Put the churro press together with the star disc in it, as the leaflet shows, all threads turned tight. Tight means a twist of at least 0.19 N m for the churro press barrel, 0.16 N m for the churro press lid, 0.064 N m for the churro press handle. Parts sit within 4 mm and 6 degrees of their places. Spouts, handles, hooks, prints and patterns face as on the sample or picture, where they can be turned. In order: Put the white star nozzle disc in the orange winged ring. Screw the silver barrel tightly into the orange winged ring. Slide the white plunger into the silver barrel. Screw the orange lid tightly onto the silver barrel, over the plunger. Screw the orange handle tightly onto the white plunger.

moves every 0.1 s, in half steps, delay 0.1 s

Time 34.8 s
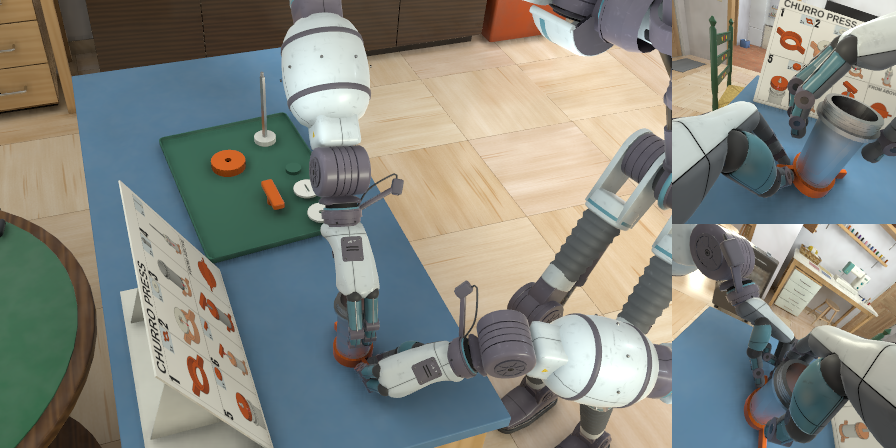C542 R518741460500600499516499401076t521510653i533606654m509606654e499619577 L523760450454569555577500564000t521452653i524430655m508444578e680753447

R503506501501474497500
R498498501499472498500e492574537
R499500503500468500500
R498500501500456500500
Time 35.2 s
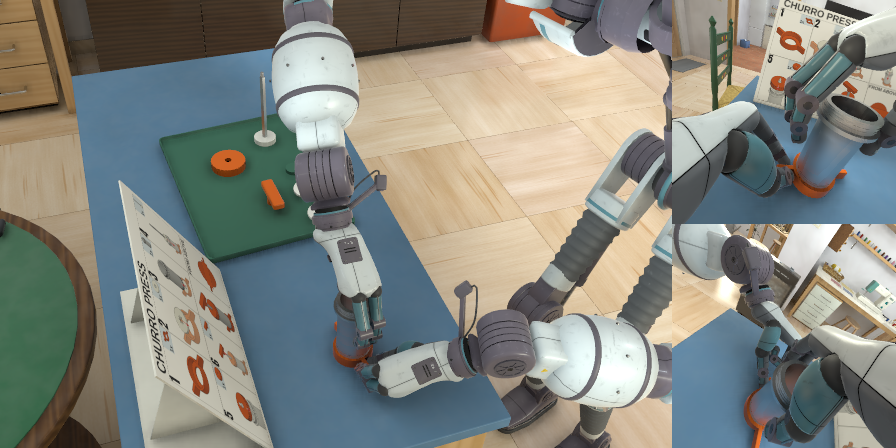C542 R518741460501600499536499407076t521510653i533606654m509606654e498629581 L523760450454569555577500564000t521452653i524430655m508444578e680753447

R500502500501444497500
R500502500501440497500
R499500498499428498500e500548456
R501502497500410500500
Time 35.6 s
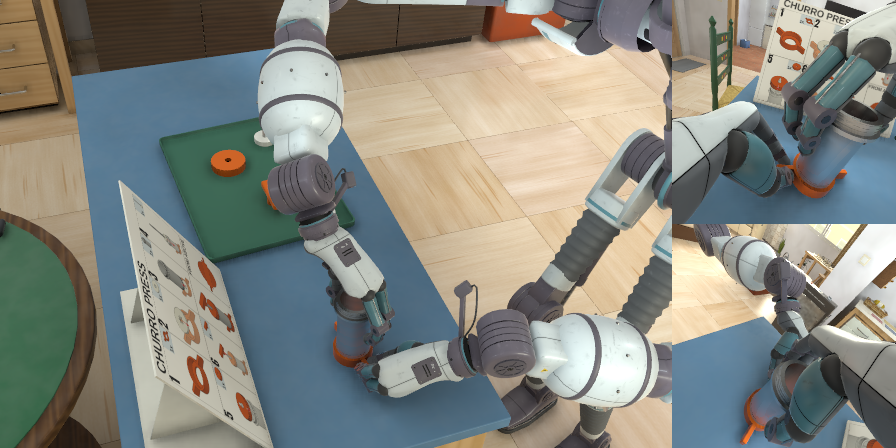C542 R518741460502600500570499428076t521510653i533606654m509606654e497644582 L523760450454569555577500564000t521452653i524430655m508444578e680753447

R501500497502396499500e505528402
R501502497502392499500
R500500496503390501500e515504380
R502502499504388502500e520494377
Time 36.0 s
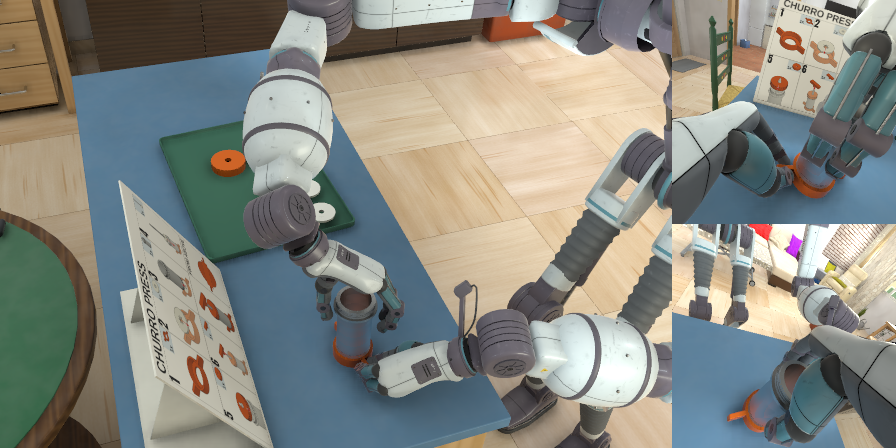C542 R518741460503600499600497495076t521510653i533606654m509606654e498651564 L523760450454569555577500564000t521452653i524430655m508444578e680753447

R501498497504400502500
R501500497504420502500e519478414
R499502498504446502500
R497498499504474502500
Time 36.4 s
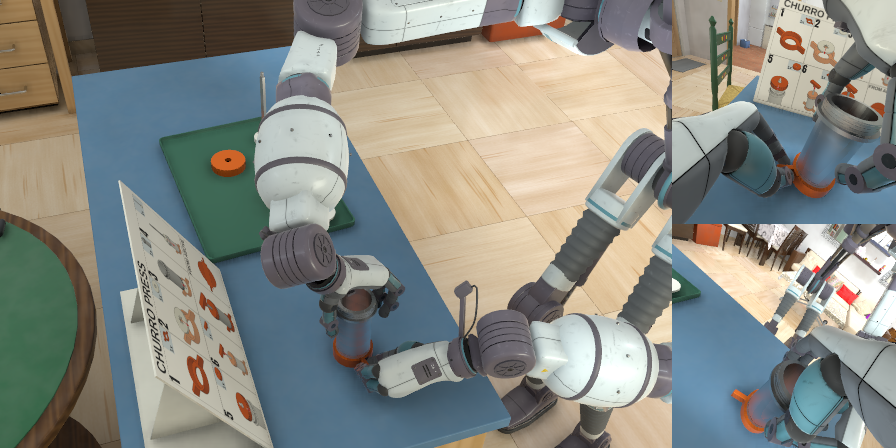C542 R518741460503600501581497558076t521510653i533606654m509606654e502650544 L523760450454569555577500564000t521452653i524430655m508444578e680753447

hold
hold
hold
hold
R500500500499502503500t500502500i500498500m500498500
